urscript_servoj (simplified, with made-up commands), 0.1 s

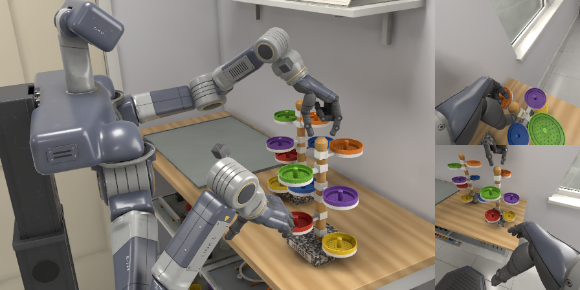R joints 94 55 -47 121 96 -104 22, 322 -292 1072, -13 48 -87, 99 12 -8, 96, tips 15 -12 123, 21 106 124, 4 106 125, -13 107 122, -28 104 102. L joints -6 98 -58 57 62 -87 38, 567 -128 1192, -6 -13 -99, -92 39 0, 22, tips 15 -21 125, 15 -72 125, 6 -44 74, -10 -40 65, -21 -39 59. Torso joints 584. Base. Camera 0 -1142 1631, 26 89 -37, 95 -31 -7
right: servoj([1.6345, 0.9575, -0.8263, 2.1059, 1.6764, -1.8156, 0.3893])
right: rq_move(0)
right: set_thumb([0.015, -0.012, 0.123])
right: set_index([0.021, 0.106, 0.124])
right: set_middle([0.004, 0.106, 0.125])
right: set_ring([-0.013, 0.107, 0.122])
right: set_little([-0.028, 0.104, 0.102])
left: servoj([-0.1111, 1.7190, -1.0137, 0.9970, 1.0775, -1.5265, 0.6607])
left: rq_move(196)
left: set_thumb([0.015, -0.021, 0.125])
left: set_index([0.015, -0.072, 0.125])
left: set_middle([0.006, -0.044, 0.074])
left: set_ring([-0.010, -0.040, 0.065])
left: set_little([-0.021, -0.039, 0.059])
set_torso([0.584])
set_base([0.000, 0.000, 0.0000])

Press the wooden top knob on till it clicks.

right: servoj([1.6349, 0.9565, -0.8270, 2.1068, 1.6758, -1.8155, 0.3890])
left: servoj([-0.1074, 1.7141, -1.0141, 1.0049, 1.0759, -1.5253, 0.6636])
left: rq_move(195)
left: set_index([0.015, -0.073, 0.125])
left: set_ring([-0.010, -0.039, 0.065])
